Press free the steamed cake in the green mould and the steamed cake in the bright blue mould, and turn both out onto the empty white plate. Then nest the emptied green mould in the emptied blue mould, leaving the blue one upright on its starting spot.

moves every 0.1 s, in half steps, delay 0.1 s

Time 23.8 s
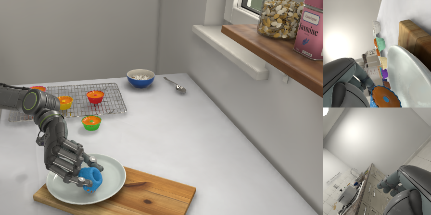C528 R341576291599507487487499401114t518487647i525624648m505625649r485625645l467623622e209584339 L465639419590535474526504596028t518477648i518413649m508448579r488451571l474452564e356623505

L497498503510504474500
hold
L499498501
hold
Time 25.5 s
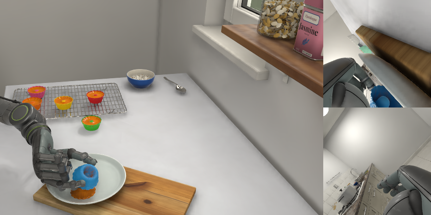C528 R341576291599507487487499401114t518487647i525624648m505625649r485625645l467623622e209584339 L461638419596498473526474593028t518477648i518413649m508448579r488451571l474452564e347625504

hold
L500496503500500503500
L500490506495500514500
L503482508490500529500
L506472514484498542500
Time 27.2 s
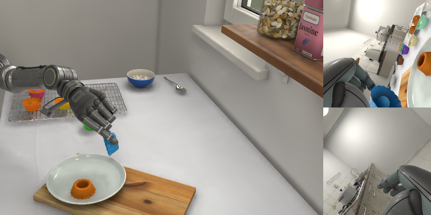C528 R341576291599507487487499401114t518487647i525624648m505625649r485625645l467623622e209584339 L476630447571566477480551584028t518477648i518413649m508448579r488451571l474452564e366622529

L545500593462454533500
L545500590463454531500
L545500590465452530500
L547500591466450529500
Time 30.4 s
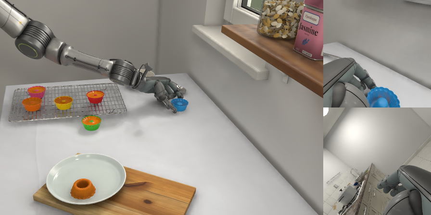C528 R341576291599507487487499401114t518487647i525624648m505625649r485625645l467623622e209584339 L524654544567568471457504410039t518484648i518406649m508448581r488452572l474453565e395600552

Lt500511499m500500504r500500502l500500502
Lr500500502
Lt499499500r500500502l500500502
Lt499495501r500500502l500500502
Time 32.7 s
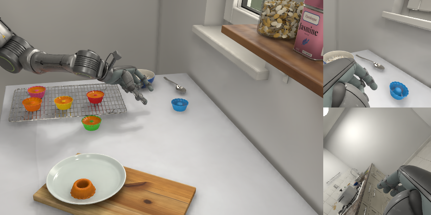C528 R341576291599507487487499401114t518487647i525624648m505625649r485625645l467623622e209584339 L489638528571570492484505401051t518492648i518397649m508448588r488452578l475454571e372618544

L356496409500460508500
L356500409500460508500
L357504413500462508500
L361514415500462508500
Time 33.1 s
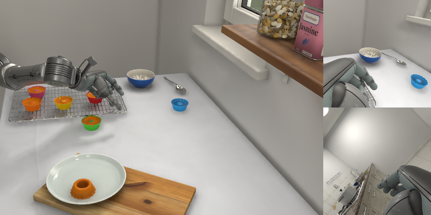C528 R341576291599507487487499401114t518487647i525624648m505625649r485625645l467623622e209584339 L469637516568573506503505400051t518492648i518397649m508448588r488452578l475454571e362623528

L372520421500466508500
L396520436500472508500
L424516453500478506500
L455510472
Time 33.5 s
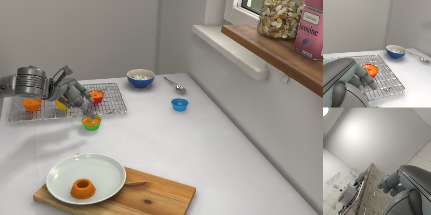C528 R341577291599507487487499401114t518487647i525624648m505625649r485625645l467623622e209584339 L448640504563575518521506402051t518492648i518397649m508448588r488452578l475454571e349625508

hold
hold
hold
hold
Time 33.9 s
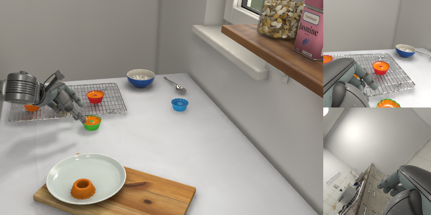C528 R341576291599507487487499401114t518487647i525624648m505625649r485625645l467623622e210584339 L443641500561576522527507404051t518492648i518397649m508448588r488452578l475454571e346625503

hold
L503512503501500496500
L509524505502500491500
L515542508505500486500
L522552509506500481500
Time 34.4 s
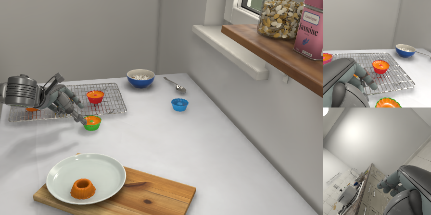C528 R341576291599507487487499401114t518487647i525624648m505625649r485625645l467623622e209584339 L444644501564574523527507404051t518492648i518397649m508448588r488452578l475454571e345625503

L522552509506500481500
L520546508506500484500
L515534508504502487500
L510524507
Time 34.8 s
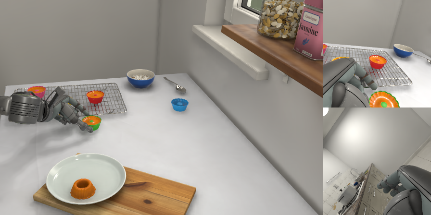C528 R341576291599507487487499401114t518487647i525624648m505625649r485625645l467623622e209584339 L447651502569567526528508404051t518492648i518397649m508448588r488452578l475454571e345626504

L506514505
L503506503500500497500
hold
Lt500499500i500501500
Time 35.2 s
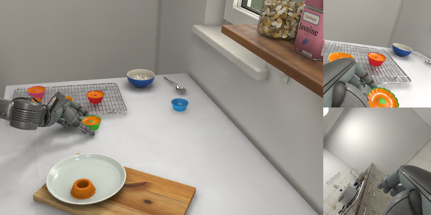C528 R341576291599507487487499401114t518487647i525624648m505625649r485625645l467623622e209584339 L448654502572565526527508404051t518492648i518397649m508448588r488452578l475454571e345626505

Lt500495500i500505500
Lt500492500i500508500
Lt500490500i500510500
Lt500489500i500511500
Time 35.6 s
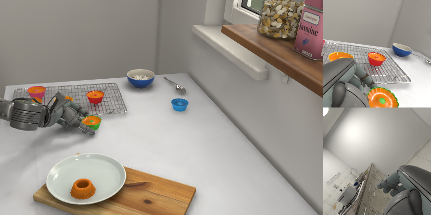C528 R341576291599507487487499401114t518487647i525624648m505625649r485625645l467623622e209584339 L449654502572565526528508404042t518486648i518403649m508448588r488452578l475454571e345626505

Lt500499500i501503500
Lt500496499i501505499m500500497r500500497l500500497
Lt500495499i500506499m500500496
Lr500500496l501500497
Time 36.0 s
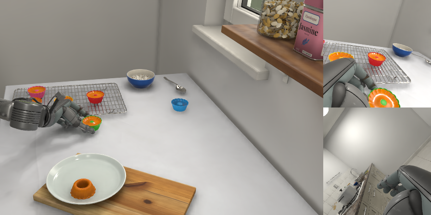C528 R341576291599507487487499401114t518487647i525624648m505625649r485625645l467623622e209584339 L449654502572565526528508404033t518480648i518410649m508448585r489452576l475454569e345626505

Li500505500m500500496r500500497l501499497
Lt501495500m500500496r500500497
Lm500500496r500499497l500499498
Lt501494499i501506499l500499498
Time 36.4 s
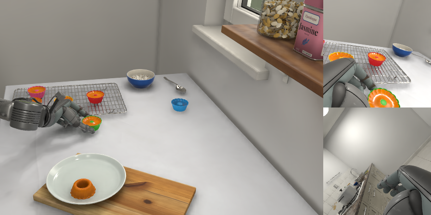C528 R341576291599507487487499401114t518487647i525624648m505625649r485625645l467623622e209584339 L449654502572565526528508404033t518480648i518411649m508448580r489452572l475453566e345626505

hold
Lt500494499m500499499r499499498
L499498504500502500500
L497490506500514500500
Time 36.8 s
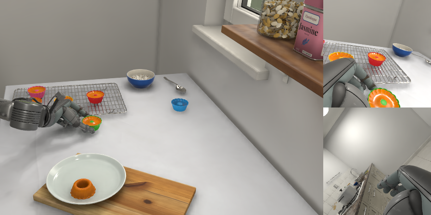C528 R341576291599507487487499401114t518487647i525624648m505625649r485625645l467623622e209584339 L449654502572565526528508404033t518480648i518411649m508448579r488451570l475452564e345626505

L499480507499528501500
L498464509500546503500
L500448506503562503500
L504442493509576502500
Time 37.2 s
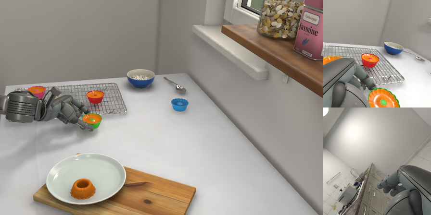C528 R341576291599507487487499401114t518487647i525624648m505625649r485625645l467623622e209584339 L449650502574566514511508401033t518480648i518411649m508447579r488450570l475452564e340627508

L510442474513584501500
L519450452521592498500
L527458432527596494500
L532464421529596492500
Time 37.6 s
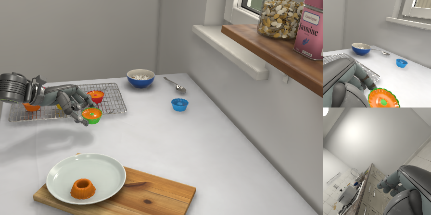C528 R341576291599507487487499401114t518487647i525624648m505625649r485625645l467623622e210584339 L451642496572567484466515407033t518480648i518411649m508447579r488450570l475452564e329629516

L533468414531594487500
L534470412530592484500
L534474412530588482500
L534476412533582479500
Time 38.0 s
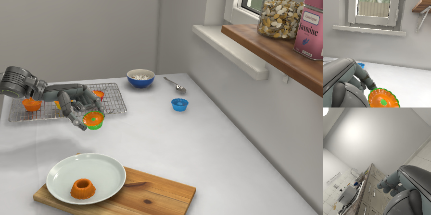C528 R341576291599507487487499401114t518487647i525624648m505625649r485625645l467623622e210584339 L456637481562568461427532440033t518480648i518411649m508447579r488450570l475452564e329630525

L533482411536576476500
L531484412537570474500
L531488415538566473500
L530490419536560473500
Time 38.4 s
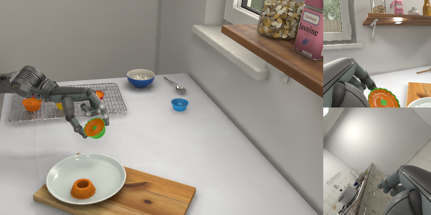C528 R341576291599507487487499401114t518487647i525624648m505625649r485625645l467623622e210584339 L461635464551571452416552487033t518480648i518411649m508447579r488450570l475452564e340629531

L530490422534554474500
L528492425534550474500
L528496425534548474500
L523502427534544474500
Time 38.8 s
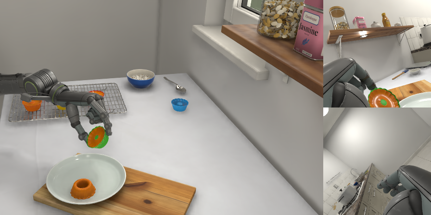C528 R341576291599507487487499401114t518487647i525624648m505625649r485625645l467623622e209584339 L465634453548573451424562517033t518480648i518411649m508447579r488450570l475452564e348627530

L522510431533540476500
L518516441530530479500
L513520455523518483500
L507516471515506489500
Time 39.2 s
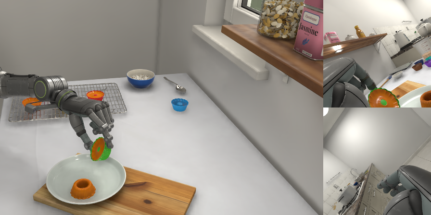C528 R341577291599507487487499401114t518487647i525624648m505625649r485625645l467623622e209584339 L468636442549575455438566543033t518480648i518411649m508447579r488450570l475452564e357625526

hold
L500502494
L500500500
hold
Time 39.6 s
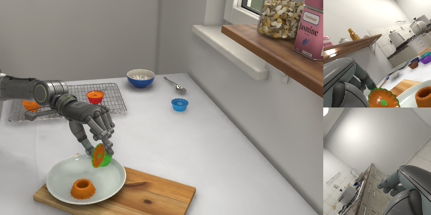C528 R341576291599507487487499401114t518487647i525624648m505625649r485625645l467623622e209584339 L469637439551575458441566547033t518480648i518411649m508447579r488450570l475452564e358625522

hold
hold
L499500501509508490500
L496502502519516479500
L494504500530524467500
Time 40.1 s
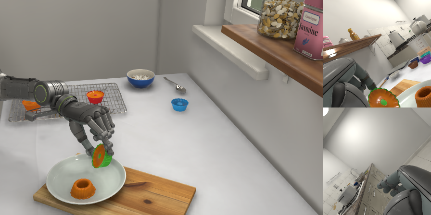C528 R341576291599507487487499401114t518487647i525624648m505625649r485625645l467623622e209584339 L469638439552575459444566550033t518480648i518411649m508447579r488450570l475452564e358625522

L494506500536530463500
L494506500542532457500
L493506499554538452500
L491508498565540446500
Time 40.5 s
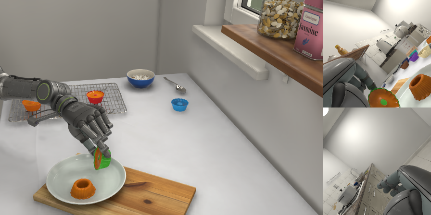C528 R341576291599507487487499401114t518487647i525624648m505625649r485625645l467623622e209584339 L469639439560572464463564567033t518480648i518411649m508447579r488450570l475452564e359624523

L491508498574542443500
L491508498575540438500
L489506498568534434500
L487506499558528431500
